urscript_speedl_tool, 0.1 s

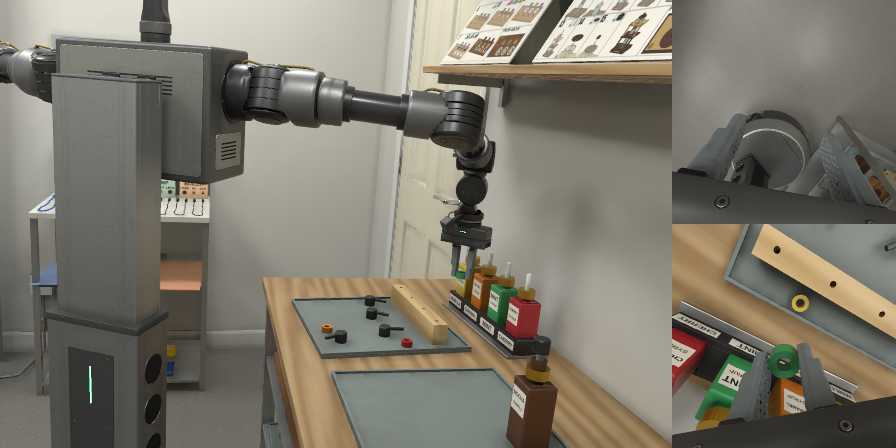R 338 438 1476, 0 100 0, -84 0 55, 25. L -739 364 1880, 0 100 0, 89 0 47, 68. Base. Camera 598, 2 22 97, 100 -7 0

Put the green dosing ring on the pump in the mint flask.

speedl(in_tool([-0.166, -0.189, -0.143, 0.10, 0.05, 0.47]), a=5) # right
rq_move(255) # right
speedl(in_tool([0.000, 0.000, 0.000, 0.00, 0.00, 0.00]), a=5) # left
rq_move(98) # left
set_base([0.000, 0.000, 0.00])
